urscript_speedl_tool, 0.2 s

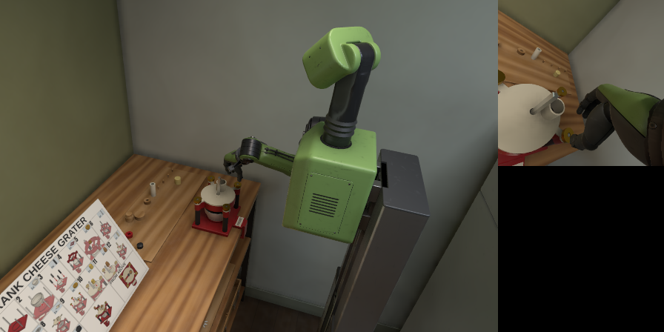R 14 805 1130, 16 97 19, -59 -7 81, 41, tips 15 19 124, 24 75 125, 6 75 126, -10 40 66. Base. Camera 1849, 5 56 83, 100 -9 0

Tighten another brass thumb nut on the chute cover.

speedl(in_tool([-0.015, -0.024, 0.088, 0.05, -0.09, -0.16]), a=5)
rq_move(144)
set_thumb([0.000, 0.000, 0.000])
set_index([0.000, 0.000, 0.000])
set_middle([0.000, 0.000, 0.000])
set_ring([0.000, 0.000, 0.000])
set_base([0.000, 0.000, 0.00])
